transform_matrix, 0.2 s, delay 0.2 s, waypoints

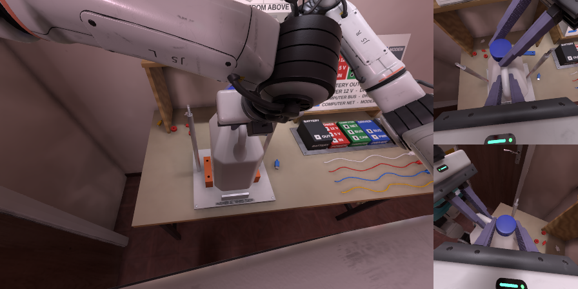R 483 -131 360, -20 72 -66, 97 25 -2, 50. L 421 -129 324, 56 -5 -83, -9 -100 0, 19. Base. Head -11 52. Camera 148 -16 612, 61 -12 -79, -20 -98 0
right matrix: -0.149 0.968 -0.204 0.483 0.642 0.251 0.724 -0.131 0.752 -0.023 -0.659 0.360; gripper: 0.050
left matrix: 0.823 -0.092 0.560 0.421 -0.076 -0.996 -0.053 -0.129 0.562 0.001 -0.827 0.324; gripper: 0.019
base: 0.000 0.000 0.000
head: -0.199 0.901

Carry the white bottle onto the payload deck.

right matrix: -0.163 0.969 -0.185 0.484 0.623 0.247 0.742 -0.130 0.765 0.005 -0.644 0.360; gripper: 0.040
left matrix: 0.817 -0.087 0.570 0.418 -0.071 -0.996 -0.051 -0.126 0.572 0.001 -0.820 0.319; gripper: 0.000
head: -0.193 0.901
